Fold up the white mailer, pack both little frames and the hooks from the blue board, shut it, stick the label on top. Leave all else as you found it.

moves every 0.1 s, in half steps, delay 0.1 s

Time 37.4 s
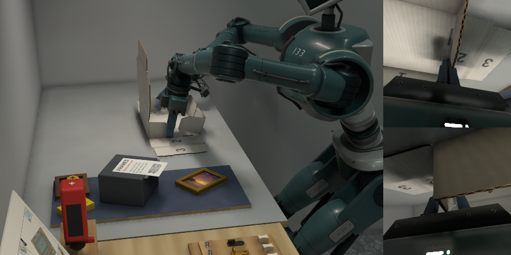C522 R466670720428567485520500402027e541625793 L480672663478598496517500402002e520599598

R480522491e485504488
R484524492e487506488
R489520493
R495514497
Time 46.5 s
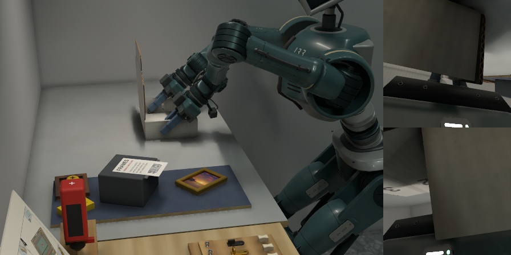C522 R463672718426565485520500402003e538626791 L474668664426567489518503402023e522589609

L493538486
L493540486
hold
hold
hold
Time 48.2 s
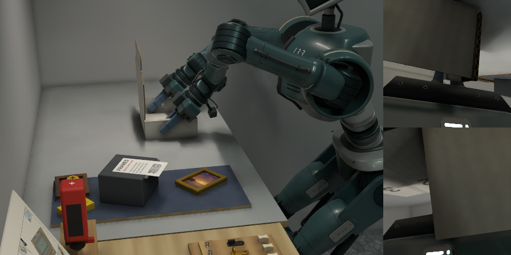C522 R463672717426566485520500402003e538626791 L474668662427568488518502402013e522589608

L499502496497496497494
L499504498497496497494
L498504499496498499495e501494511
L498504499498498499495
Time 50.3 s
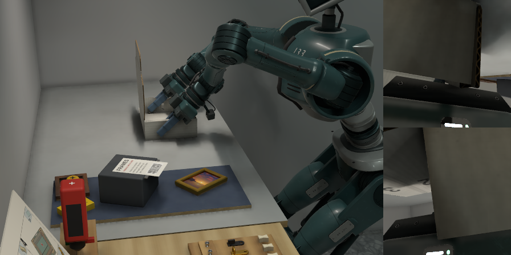C522 R463672718426566485520500402003e538626791 L472670662428568488516500401009e522590607

hold
hold
hold
hold
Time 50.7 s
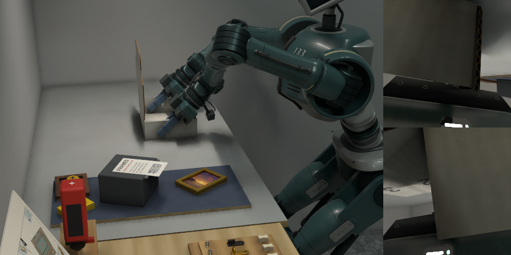C522 R463672718426565485520500402003e538626791 L472670662428568488516500401009e522590608

L495528497500500500513
hold
hold
L493524496
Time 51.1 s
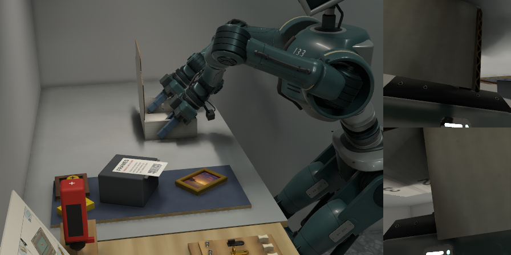C522 R463672718426565485520500402003e538626791 L472670662429569489516501401022e522590607

hold
hold
R500512500500500500520 L492524492489500503500
R500502500 L493526488477500502500
R502482501500500500522 L491528487475500502500
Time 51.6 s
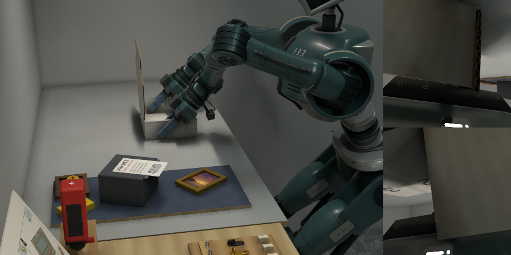C522 R463672718426565485520500402005e538626791 L473671662430570488516499401022e522590608

R504454501 L490528491482500504500e493506533
R510438503503504490500 L490520497500500506500
R519438505505508472500 L489506503518500509500
R523454523508508461474 L489500503520498509493
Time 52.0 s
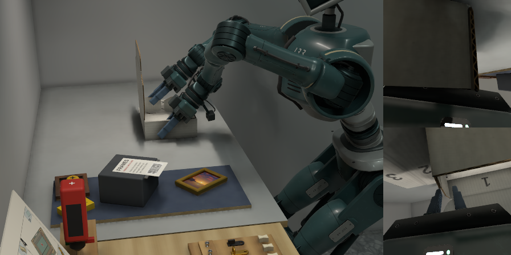C522 R464664718428568486519500402027e538622792 L473671661431570483515490402022e522589611

R515476554509504459500 L492500500510498509500
R507498576506500462500 L498502501500500506478
R501508583505500464500 L498504499499500504500
R501510577505500464500
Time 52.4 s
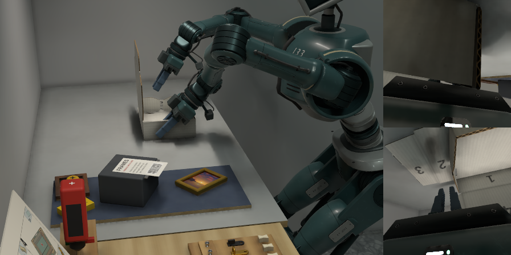C522 R468657728450586492516500401009e539615792 L471670662428569489515500401022e522590607

R502514565505500464500
R502518554503500464500 L500508500
R501522552503500464500 L500510500
R501522550503500466500e483492485 L500512500
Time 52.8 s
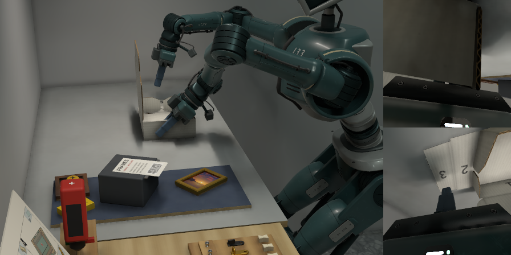C522 R468660743474597495516499401000e540615793 L471670662428569489515500401009e522590607

R500522548504500468500e480494482
R499516537503500474500
R499512520502498486500
R500506508502500494500
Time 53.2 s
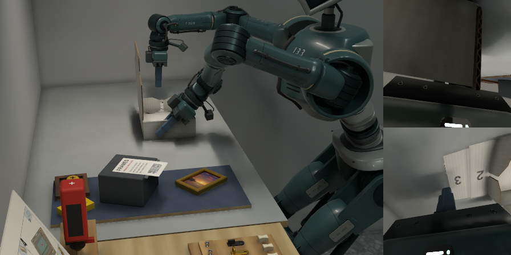C522 R469664752498600496515497401000e536614789 L471670662428569489515500401009e522590607

hold
hold
hold
R497528503
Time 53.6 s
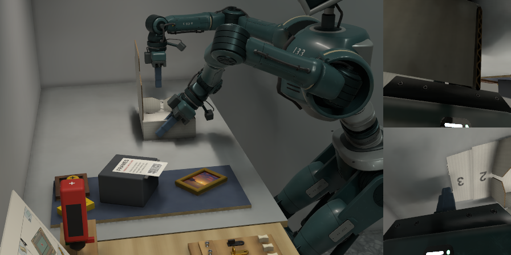C522 R469664753500600497515497401000e535614789 L471670662428569489515500401009e522590607

R496554507
R497558505
R498544499
R499526498502500501500
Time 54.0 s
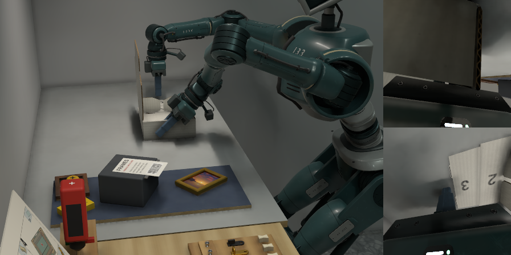C522 R469674754500600497515497401000e535617789 L471670662428569489515500401009e522590607

R501514498
R500506494502500501500
R501506490
R502504486
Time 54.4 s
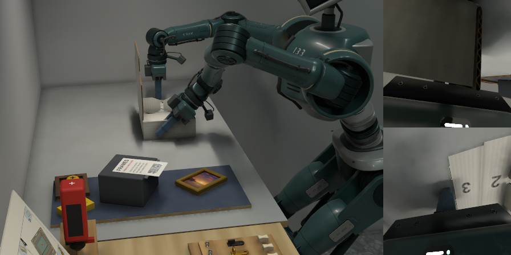C522 R469676754500600499515499401000e535618789 L471670662428569489515500401009e522590607

R502502486
R501498490490500497500
R500492494480500497500
R500482492470500494500
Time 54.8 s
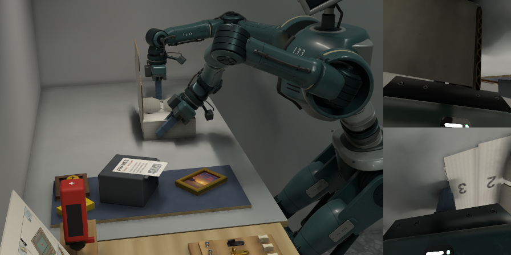C522 R469676752501600494515494401000e535619788 L471670662428569489515500401009e522590607

R501476490464500495500
R502472486464500495500
R503470480466500495500
R503472472470498494500
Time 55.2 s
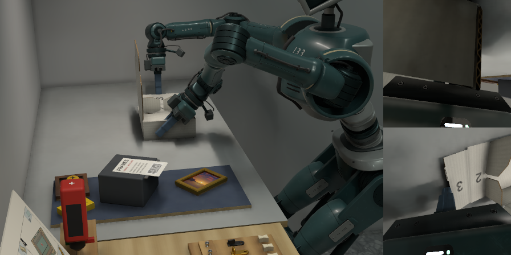C522 R469670751504596471514470405000e537620791 L471670662428569489515500401009e522590607

R505476464474498495500
R507486458482498497500
R506498460490498497500
R506516462499500498500
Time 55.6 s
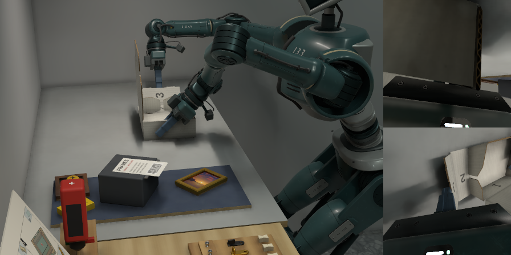C522 R470666744506590456513456411000e538621791 L471670662428569489515500401009e522590607

R505526464506500500500
R504508470510500503500e489490493
R505482466512498503500e488476489
R506468460514498502500e485478486
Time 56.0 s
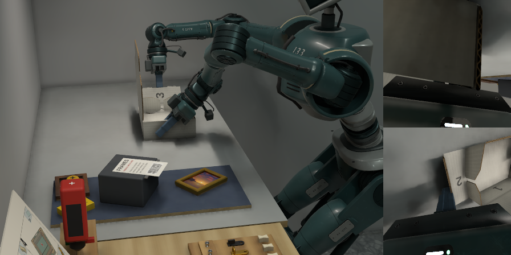C522 R471668739505592461513461409000e537621790 L471670662428569489515500401009e522590607

R507470458516498502514e480478480
R504474468520500503500e482478481
R503478474522500504528e481480478
R503484472522500504500e479478476
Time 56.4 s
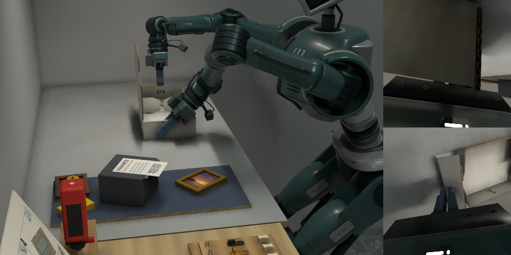C522 R472661732504597475514474404010e533616786 L471670661428569489515500401009e522590607

R504488468522500504527
R504492468520500503500
R506498470518500503523
R505500474514500502500
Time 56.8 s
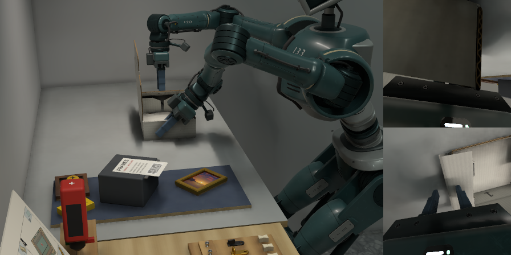C522 R473659725501599490515490402045e528611781 L471670661428569489515500401009e522590607

R504502476508498500518
R502506478
R500514477496500499500
R494522474488502505500
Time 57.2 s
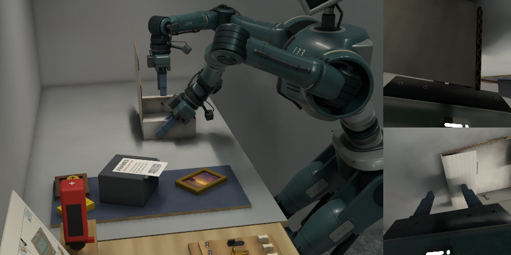C522 R474659720501600495515495401067e525610777 L471670662428569489515500401009e522590607

R490528475486502515487
R489526480491502525500
R487522488500504533482
R483524494509504536500
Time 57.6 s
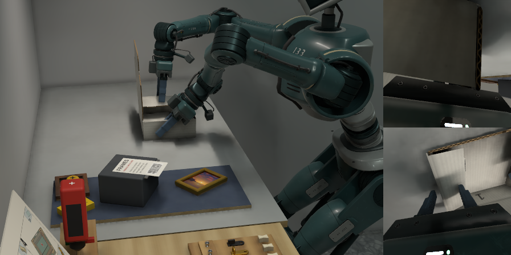C522 R472664715487598488515490402051e526613779 L471670662428569489515500401009e522590607

R482526499514502535491
R481524503509502536500
R480522507499500537489
R479518511495500536500
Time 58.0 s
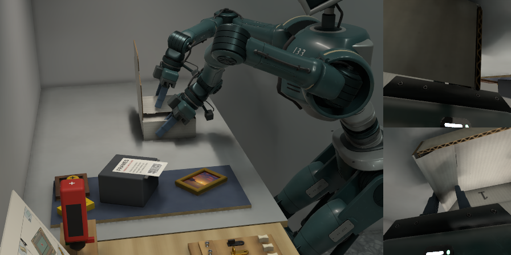C522 R469668715461592495515500401035e528614781 L471670661428569489516500401009e522590607

R481512509495500536490
R481506509495500536490
R481502509495500534490e521512522
R480502511496502530500
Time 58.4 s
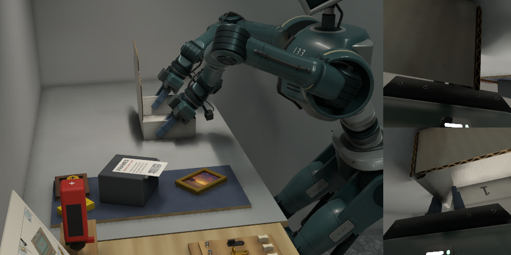C522 R466669716438578489516499401023e533618787 L471670661428569488516500401009e522590607

R480502513498502524500 L500512500
R482504514500504515500
R486506513505504505490
R488510513
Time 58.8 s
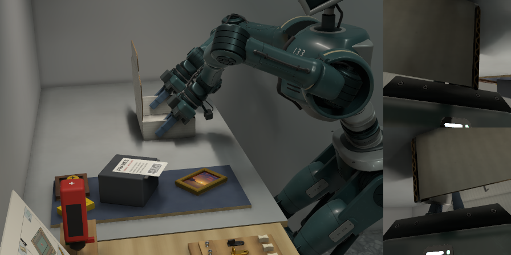C522 R464669716429569486517498402021e536621790 L471670662429569487518500402009e522590608

R488516513
R488522513504506501500
R488524513
hold
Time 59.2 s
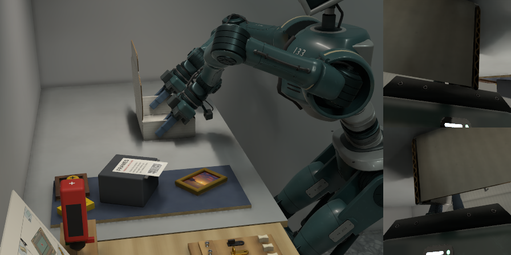C522 R464669716428568485518498402021e537621790 L471670662429569487518500402009e522590608

R488526513
R488534513
R488542513
R488544513
R490542514
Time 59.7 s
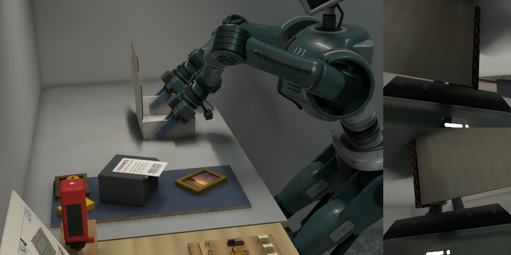C522 R464669716426566485517498402021e537622790 L471670662429569487518500402009e522590608

hold
hold
R492528514
R495514513
R495504513508506494500
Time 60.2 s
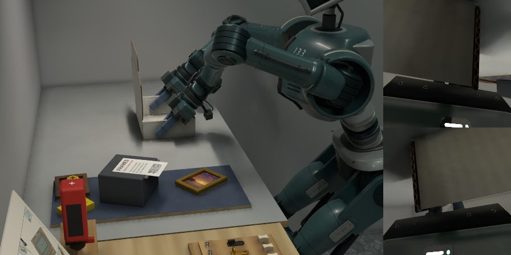C522 R464669716426566485517497402021e537622791 L471670662429569487518500402009e522590608

R495496513
hold
R491498510
hold
